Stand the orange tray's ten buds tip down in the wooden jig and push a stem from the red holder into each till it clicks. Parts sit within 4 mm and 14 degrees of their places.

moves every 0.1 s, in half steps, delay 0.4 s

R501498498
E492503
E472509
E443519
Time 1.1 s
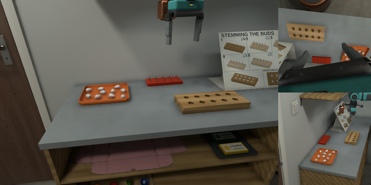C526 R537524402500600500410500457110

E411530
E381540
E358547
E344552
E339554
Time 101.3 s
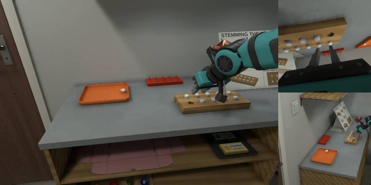C526 R554572402487575565402500480031

R407492542477578509500
R409494541478578513500
R409498542477580516500
R410500541479578518500
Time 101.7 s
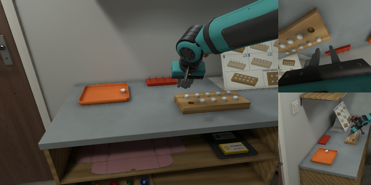C526 R538568410513583554403500524031

R410504542480578520500
R411504541485578523500
R409506542487578524500
R410508544490578526500
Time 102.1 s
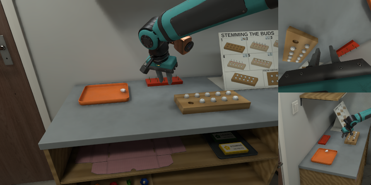C526 R521567418527591531426499567031

R410512544493578526500
R409514545497578527500
R407518543500576528500
R408526543503572529500
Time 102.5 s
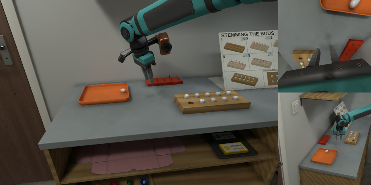C526 R506568424526596512461499592031

R410534542505566525500
R429536532506548518500
R454534521503528512500
R482522509
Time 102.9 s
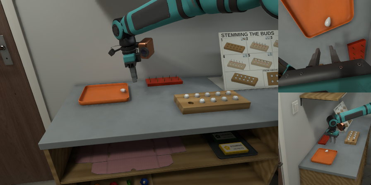C526 R489571433513599500510499600031

hold
R501500502501500502500
hold
hold
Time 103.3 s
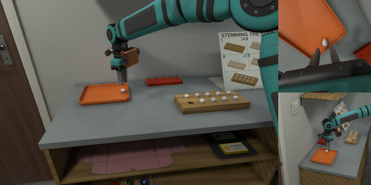C526 R475579439501600500543500590031

R502502499500498500500
R502508499500496500500
R503518501500490500500
R503526501500484500500
R503532501500486500500
